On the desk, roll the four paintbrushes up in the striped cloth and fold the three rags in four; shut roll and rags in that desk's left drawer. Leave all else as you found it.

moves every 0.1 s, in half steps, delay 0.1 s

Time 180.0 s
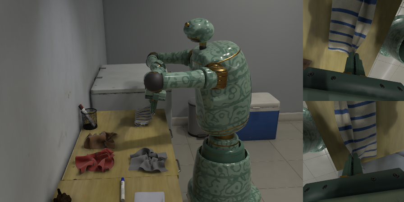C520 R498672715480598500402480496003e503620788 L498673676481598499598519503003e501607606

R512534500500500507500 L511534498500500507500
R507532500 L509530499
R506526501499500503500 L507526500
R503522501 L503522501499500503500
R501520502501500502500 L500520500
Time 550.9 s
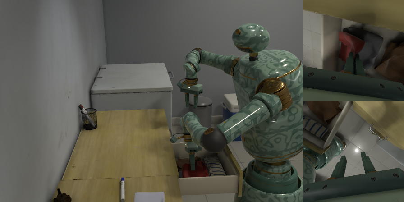C520 R551661664500600500422500563040e568605735 L541705576501593462498538593003e555643526

L498520520
L498520520
L498520520
L500520519
L500518519
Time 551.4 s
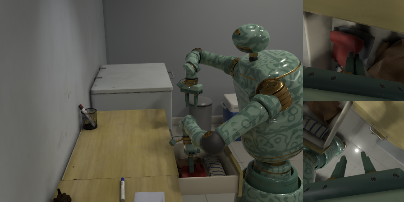C520 R551661664500600500422500563040e568605735 L540711581502593462498538593003e555648531

L500512512
hold
hold
hold
L500500500502500499510
L501500502503500501506
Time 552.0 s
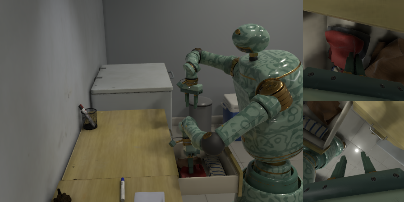C520 R551661664500600500422500563040e568605735 L540713584501593463498537593003e556651534

L501500502504500502500
L501502502504500500503
L499502503504500500500
L499502503507500500503
L502500503510500501500
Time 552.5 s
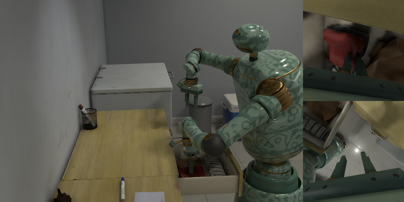C520 R551661664500600500422500563040e568605735 L540713584501594466498534594012e557652533

L501500506514500501503
L501500509516500499500
L500500507516500499500
L501500506517500501500e524518478
L502500508517500501503
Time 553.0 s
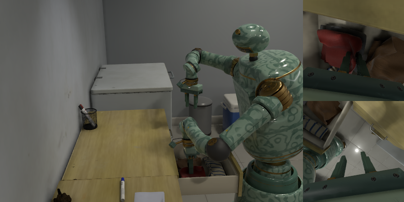C520 R551661664500600500422500563040e568605735 L540714586501598478498522598018e560654528

L501500509514500501500
L499500510514500501500
L501500509514500501500
L500498507513500502500
L501494509512500500500
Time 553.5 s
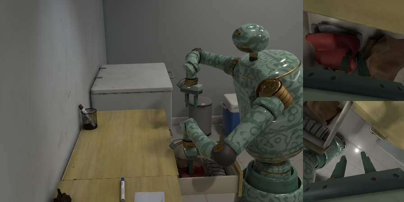C520 R551661664500600500422500563040e568605735 L540714588501600492498508600021e565658524

L501492509512500500503
L501486506
L503480505
L501474506
L501470506
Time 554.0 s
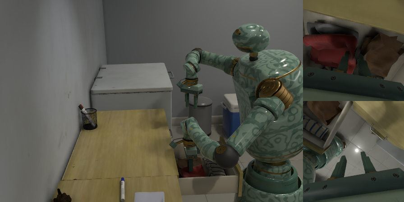C520 R551661664500600500422500563040e568605735 L540711590501600500498500600024e566658522

L504468502
L503466501
L504464500
L504460500
L505456497
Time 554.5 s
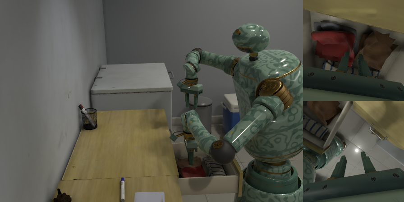C520 R551661664500600500422500563040e568605735 L541702591500600500498500600024e562652522

L504454495500500500503e487474494
L504454495e487474494
L504454495e485470495
L506454494
L505458497
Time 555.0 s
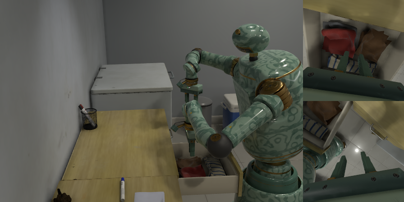C520 R551661664500600500422500563040e568605735 L542690590500600500498500600027e559645520

L503474498
hold
hold
hold
L487494494494510509500
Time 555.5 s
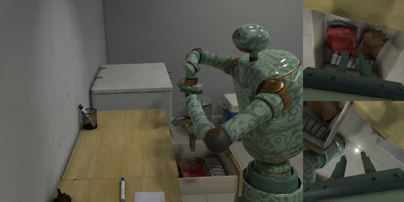C520 R551661664500600500422500563040e568605735 L542684589500600500498500600027e557640519

L475490490490520518500
L471490487489524521500
L470492486488524522500
L470490486489524523500
L471490487490524522500e504508500
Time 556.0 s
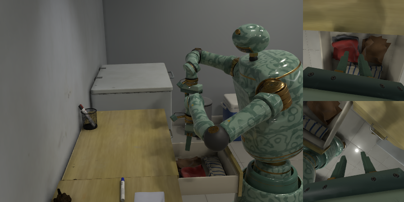C520 R551661664500600500422500563040e568605735 L535682586483598492516511598027e556638519

L471490487489524521500e506512499
L471490487488524522500
L471490487488524522500
L471492487489524523503
L470490486489524523500
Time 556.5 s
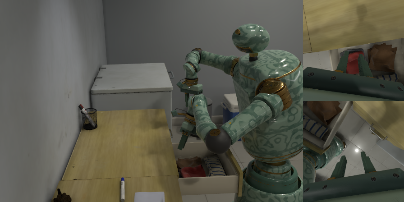C520 R551661664500600500422500563040e568605735 L527680582461591488534526590027e557640518

L471490487489524521500
L469490488489524521500
L471490487489524523500
L474490488489524523500
L479492489490524522500
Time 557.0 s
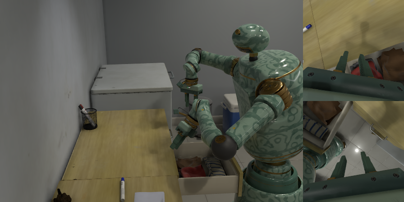C520 R551661664500600500422500563040e568605735 L519677579441580489546544577030e562645514

L486494490490524522500
L495496491489524521500
L499498494489522521500
L501500494490522522503
L504498495490522522500
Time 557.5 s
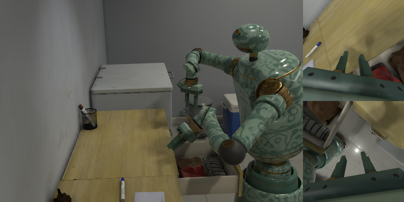C520 R551661664500600500422500563040e568605735 L516676576425566496551561561030e568646508

L506498494488524522500
L504498495489524521500
L504498495489524521500
L504498495489524521500
L503498493490522522500
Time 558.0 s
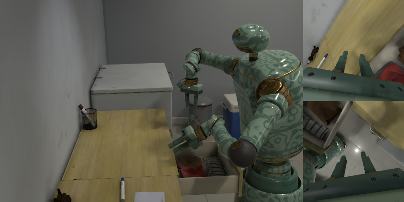C520 R551661664500600500422500563040e568605735 L517676575414550508548577542033e575644500

L503498493490522522500e521478473
L504498495489524521500
L504498495489524521500
L503498493489524521503
L503498493489522521500
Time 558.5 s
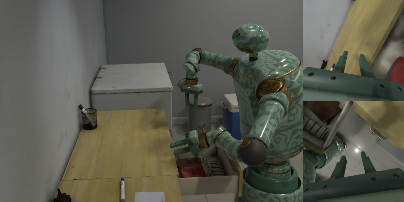C520 R551661664500600500422500563040e568605735 L518676574409534524539589523033e581639492

L503498493490522522500
L504498495490524522500
L506498494489524521500
L510496494489524521500
L519496493489522521500
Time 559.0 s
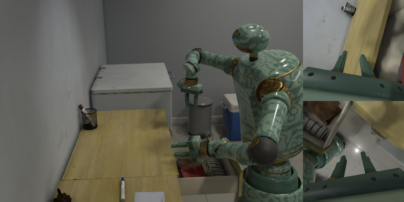C520 R551661664500600500422500563040e568605735 L519676572411519541524597506036e588635487

L536496494493518516500
L551496492499514510503e532484483
L562494490501512509500
L569494490502510511500
L574496490502512511500
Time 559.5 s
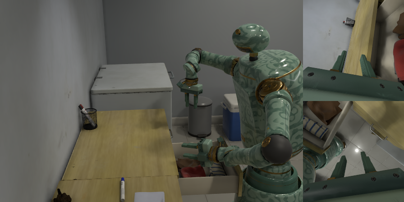C520 R551661664500600500422500563040e568605735 L532675570416510553512599499039e597631483

L572494491501512509500
L570494492501512509500
L571494494502510508500
L570496495501508506500
L568496496
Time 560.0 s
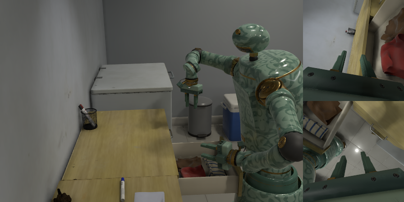C520 R551661664500600500422500563040e568605735 L552674568421504561504600500039e609627479

L567498498501504502500
L563498499502504503500
L539498499
L513500502
L501500502
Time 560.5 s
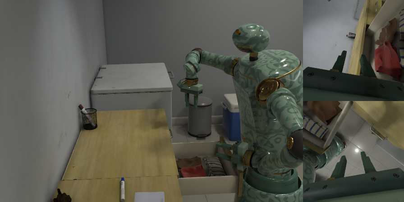C520 R551661664500600500422500563040e568605735 L567674567423501564502600500039e615625478

hold
L504498500
L528498499
L556500499498502501500
L567502501499502503500
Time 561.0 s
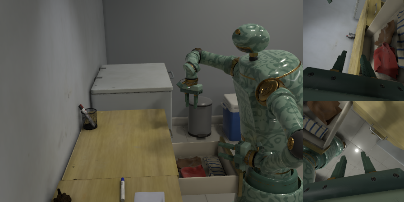C520 R551661664500600500422500563040e568605735 L571674567423501564502600500039e616625478

L564504505499502503500
L560510510
L558514514
L554520519e504542510
L550522521500502500500e507544512
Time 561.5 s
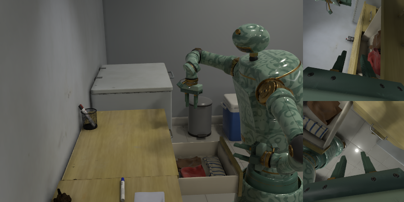C520 R551661664500600500422500563040e568605735 L588676570424501565501600500039e617629478

L547524523
L541526524
L531530523500502493500
L522534524502504487500
L513538525502504485500
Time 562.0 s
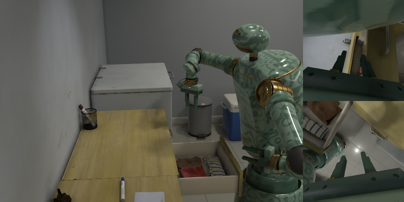C520 R551661664500600500422500563040e568605735 L598684576425503566504600500039e618642482

L509540525501504483500
L509542525501506483500
L507540526499504484500
L506540525499504484500
L506540525501504483500
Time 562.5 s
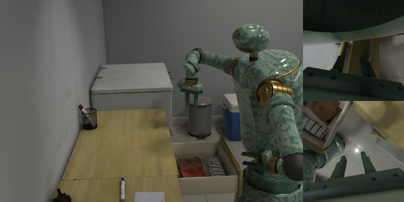C520 R551661664500600500422500563040e568605735 L600695583428513568518598501039e617650487

L506540525501504483500
L509540525499504484500
L509540525499504484500
L506538522501504486500
L504522514
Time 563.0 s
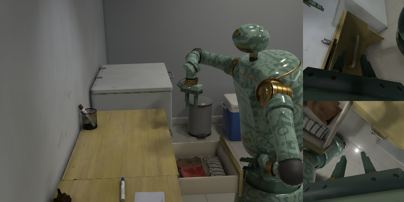C520 R551661664500600500422500563040e568605735 L602706590433523571533594501039e615657491

L502506503500502496500e490504504
L502500499
L500500500500500500500
hold
L498498501500500500497
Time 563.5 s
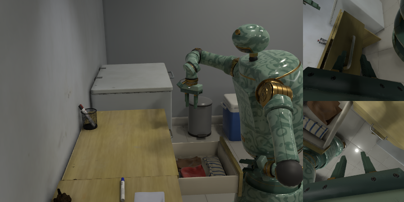C520 R551661664500600500422500563040e567605735 L602708591435525572536593501039e614659493

L493500507500500500497
L488502515
L485502518
L484502517500500500494
L484502517
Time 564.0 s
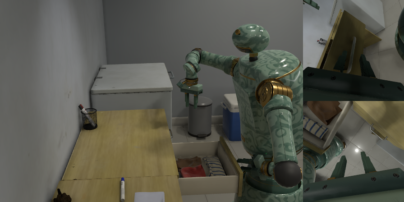C520 R551661664500600500422500563040e567605735 L599709594435525572536593501030e613661494

L486502516
L492500510
hold
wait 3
L502500499500500500491
hold
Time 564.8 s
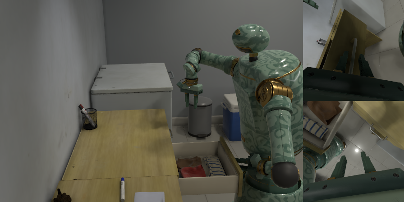C520 R551661664500600500422500563040e567605735 L597709597435525572536593501030e612663496

hold
hold
L500498500500500500493
hold
hold
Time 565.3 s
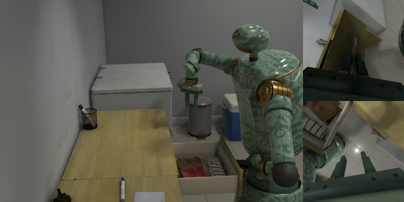C520 R551661664500600500422500563040e567605735 L597709596435525572536593501014e612663496

L501500502500500500495
hold
hold
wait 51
L497502499
L491502501
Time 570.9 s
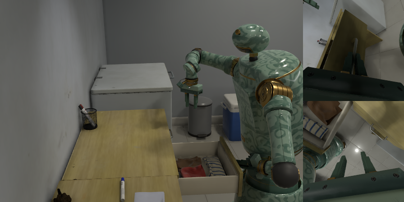C520 R551661664500600500422500563040e567605735 L597709596434524571536593502009e612663496

L481502500
L474502500498500501495
L467500499499500503495
L461498501
L455498500
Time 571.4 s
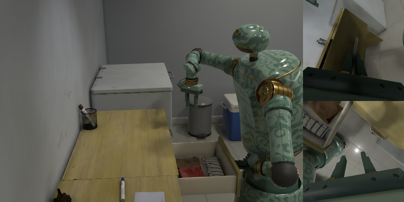C520 R551661664500600500422500563040e567605735 L593709596435524572536593502009e610662495

L451498500
L446498500e471488499
L446498500e469490500
L446498500
L448498499
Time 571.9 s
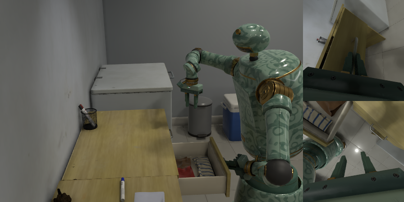C520 R551661664500600500422500563040e568605735 L581709596435524572536593502009e604659495

L446498500
L446498500
L448498499
L446498500
L446498500
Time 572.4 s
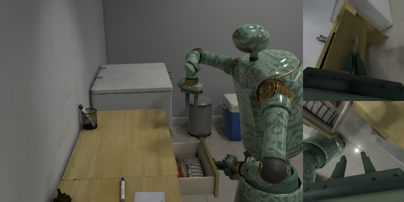C520 R551661664500600500422500563040e567605735 L569709596435524572536593501009e600657494

L446498500e473490505
L448498499
L446498500
L448498499
L446498500
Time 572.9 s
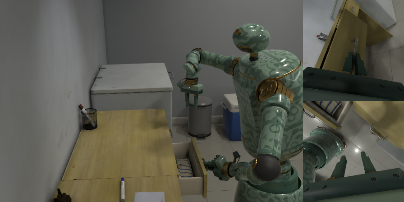C520 R551661664500600500422500563040e568605735 L556709595435524572536593501009e594655495

L446498500
L448498499
L451498500
L453498501e475494509
L458498500
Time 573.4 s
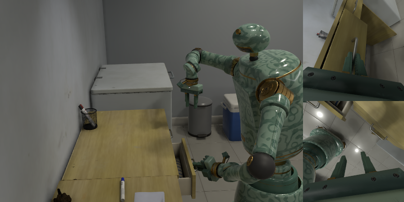C520 R551661664500600500422500563040e568605735 L544709595435524572536593501009e590654496

L461498501
L465498500
L469498500
L473498502
L478498502
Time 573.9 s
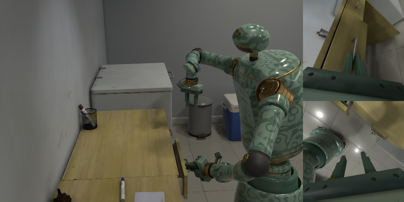C520 R551661664500600500422500563040e568605735 L536709594435524572536593501009e586653498

L485498502
L489498502
hold
hold
L491498501
L487498501
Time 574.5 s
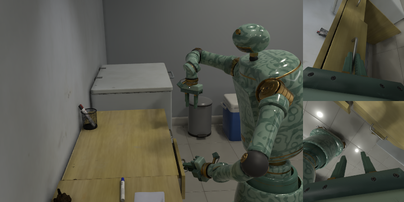C520 R551661664500600500422500563040e568605735 L534709594435524572536593501009e585653498

L484498501
L484498501
L484498501
L484498501
L484498501
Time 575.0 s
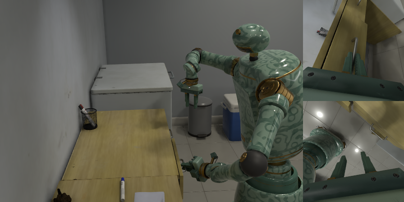C520 R551661664500600500422500563040e568605735 L531709594435524572536593501009e585653499

L484498501
L484498501
L484498501
L484498501
L484498501
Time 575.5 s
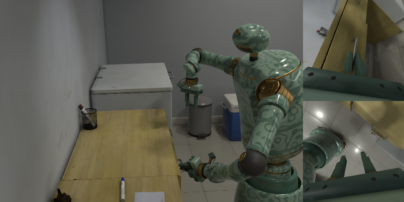C520 R551661664500600500422500563040e568605735 L529709594435524572536593501009e584653499

L485498502
L487498501
L487498501
L484498501
hold
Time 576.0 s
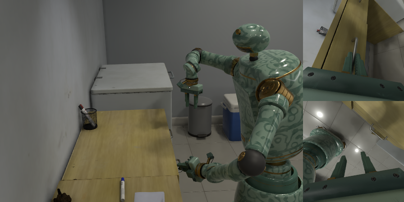C520 R551661664500600500422500563040e568605735 L527709594435524572536593501009e583653500

L487498501
hold
L487498501
hold
L487498501
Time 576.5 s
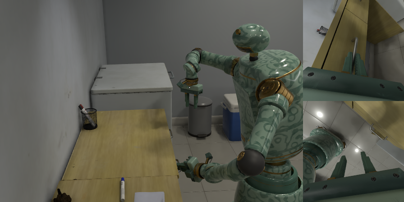C520 R551661664500600500422500563040e568605735 L525709594435524572536593501009e582653500

hold
L487498501
L484498501
L482498502e487494506
L500500500500500500500
hold
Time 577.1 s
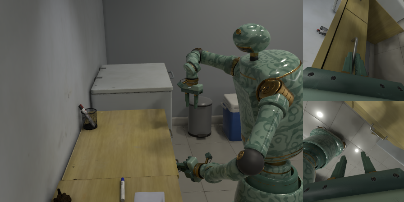C520 R551661664500600500422500563040e568605735 L525709594435524572536593501009e582652500

hold
L498500501
hold
hold
L498498501498500501510
L498498501497500502518
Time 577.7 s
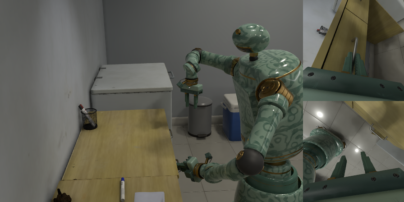C520 R551661664500600500422500563040e568605735 L525709594435524572536593501009e582652500

hold
L501500502500500500513
hold
L502498499499500503507
L509496492
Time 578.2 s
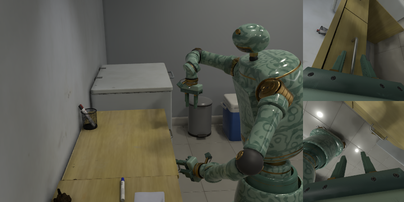C520 R551661664500600500422500563040e568605735 L525709594435525572536593500040e581652500

L516492483500500500507
L519492481
L519494481500500500506
L516494481
L518492480500500500510
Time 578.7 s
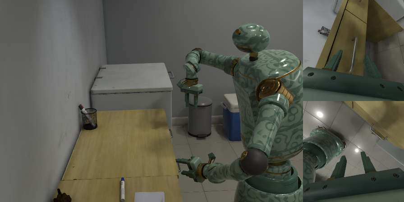C520 R551661664500600500422500563040e568605735 L529708590435524572535594500060e585650497

L527488479
L533486477500500500510
L535484476
L536484478500500500510
L537484477
